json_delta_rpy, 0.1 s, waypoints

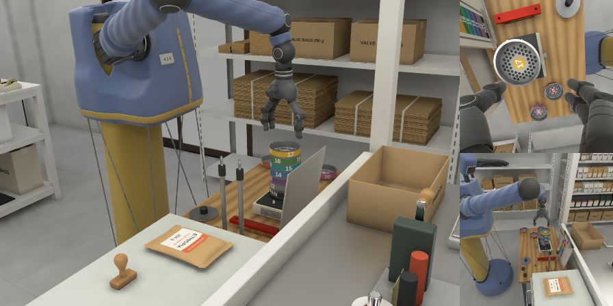R 686 -80 1040, 0 -1 -100, -96 27 0, 115, tips 0 -70 177, 15 68 178, -15 68 178. Base. Camera 1409 -1475 1556, -53 77 -36, 83 55 -4

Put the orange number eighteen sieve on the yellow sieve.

{"arm": {"position": {"x": -55.9, "y": 81.2, "z": -37.9}, "rotation": {"roll": -0.1, "pitch": 0.4, "yaw": 0.0}, "thumb": {"thumb_x": 0.0, "thumb_y": -0.2, "thumb_z": 0.0}, "index": {"index_x": 0.0, "index_y": 0.4, "index_z": -0.1}, "middle": {"middle_x": 0.0, "middle_y": 0.4, "middle_z": -0.1}}, "base": {"forward": -0.7, "left": -0.5, "turn_left": 0.0}}
